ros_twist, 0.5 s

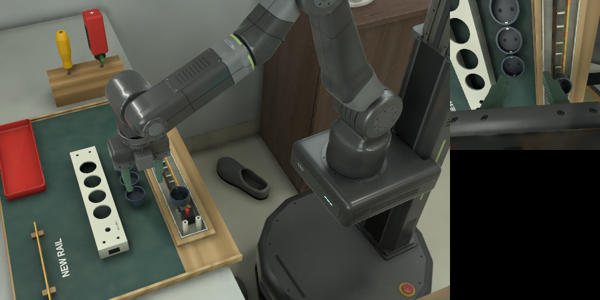R 605 -30 82, 0 -1 -100, -100 8 -1, 54. Camera 789 701 910, -32 -63 -71, -89 45 0

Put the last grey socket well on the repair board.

twist: {linear: {x: -0.109, y: 0.070, z: -0.024}, angular: {x: 0.00, y: 0.00, z: 0.00}}
gripper: {position: 0.057}
